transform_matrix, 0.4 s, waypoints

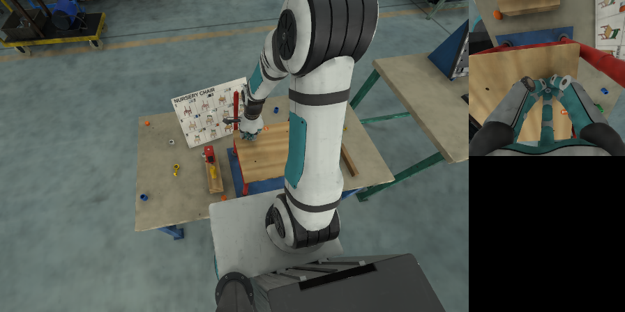R 475 6 288, 0 0 -100, 48 -87 0, 1, tips 0 -7 146, 9 -3 146, 6 7 146, -4 7 146, -7 -2 145. Base. Head -12 62. Camera 5 173 1033, 46 -10 -88, -21 -98 0
matrix: 0.875 0.485 0.002 0.475 0.485 -0.875 0.003 0.006 0.003 -0.002 -1.000 0.288; gripper: 0.001; thumb: 0.000 -0.007 0.146; index: 0.009 -0.003 0.146; middle: 0.006 0.007 0.146; ring: -0.004 0.007 0.146; little: -0.007 -0.002 0.145
base: 0.000 0.000 0.000
head: -0.210 1.082

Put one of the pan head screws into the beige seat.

gripper: 0.003; thumb: 0.000 -0.008 0.146; index: 0.010 -0.003 0.146; middle: 0.006 0.008 0.146; ring: -0.005 0.007 0.146
head: -0.192 1.081
